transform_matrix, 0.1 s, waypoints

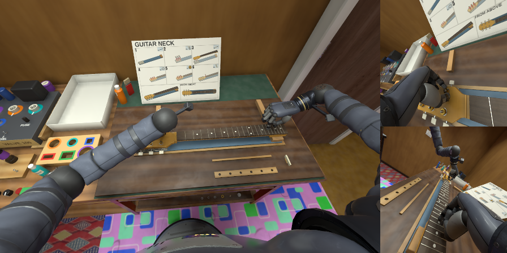R 469 -396 931, -7 34 -94, 9 94 33, 0, tips 21 44 80, 19 40 121, 6 43 75, -10 40 66, -22 39 60. L 523 50 923, 0 -1 -100, -88 -48 0, 4, tips 15 -33 124, 16 -60 126, 6 -43 74, -10 -40 66, -21 -39 60. Base. Head -9 54. Camera 121 -11 1492, 58 -9 -81, -16 -99 0
right matrix: -0.994 0.087 -0.066 0.469 0.060 0.940 0.337 -0.396 0.091 0.331 -0.939 0.931; gripper: 0.000; thumb: 0.021 0.044 0.080; index: 0.019 0.040 0.121; middle: 0.006 0.043 0.075; ring: -0.010 0.040 0.066; little: -0.022 0.039 0.060
left matrix: 0.482 -0.876 0.002 0.523 -0.876 -0.482 -0.008 0.050 0.008 0.002 -1.000 0.923; gripper: 0.004; thumb: 0.015 -0.033 0.124; index: 0.016 -0.060 0.126; middle: 0.006 -0.043 0.074; ring: -0.010 -0.040 0.066; little: -0.021 -0.039 0.060
base: 0.000 0.000 0.000
head: -0.157 0.943

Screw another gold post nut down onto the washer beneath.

right matrix: -0.994 0.088 -0.068 0.469 0.061 0.940 0.335 -0.397 0.093 0.329 -0.940 0.927; index: 0.020 0.036 0.120; middle: 0.006 0.044 0.075; ring: -0.010 0.040 0.067; little: -0.023 0.038 0.061
left matrix: 0.474 -0.880 -0.006 0.523 -0.880 -0.474 0.002 0.050 -0.005 0.004 -1.000 0.920; gripper: 0.000; thumb: 0.016 -0.038 0.123; index: 0.017 -0.054 0.124; middle: 0.006 -0.043 0.073; ring: -0.010 -0.040 0.065; little: -0.021 -0.039 0.059
base: 0.000 0.000 0.001
head: -0.144 0.943
